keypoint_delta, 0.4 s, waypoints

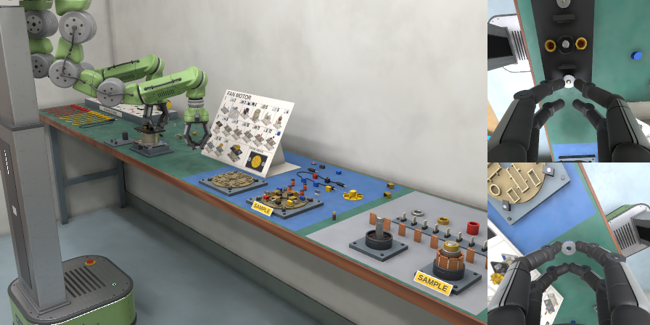R -185 532 1894, -1 100 -1, -99 -1 -15, 17, tips 18 -16 147, 18 16 146, -18 6 143, -18 -6 143. L -377 509 2138, 0 100 1, 83 0 55, 12, tips 19 15 146, 18 -13 146, -18 -14 146, -18 14 147. Base. Camera 641, 0 30 95, 100 2 0

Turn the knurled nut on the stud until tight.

R500500500486499499515500503t501512495i498482493m500494497r500506497 L481507499509499469492499531i500494504m500500500r500500500
